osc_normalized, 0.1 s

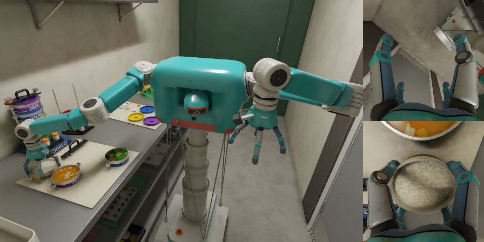R 455 -620 36, 0 0 -100, 71 -71 0, 108, tips 0 -62 124, 60 0 124, 0 60 123, -61 0 123. L 408 278 340, 0 0 -100, 0 -100 0, 126, tips 0 73 123, 73 0 123, 0 -73 123, -73 0 123. Base. Camera 961 236 696, -83 -29 -47, -33 95 0

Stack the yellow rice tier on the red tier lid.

[-0.010, 0.000, 0.087, 0.000, 0.000, 0.000, -0.48, 0.000, 0.000, 0.000, 0.000, 0.000, 0.000, 0.000, 0.000, 0.000, 0.000, 0.000, 0.000, 0.000, 0.000, 0.000, 0.000, 0.000, 0.000, -1.00, 0.000, 0.000, 0.000, 0.000, 0.000, 0.000, 0.000, 0.000, 0.000, 0.000, 0.000, 0.000, 0.000, 0.000, 0.000]
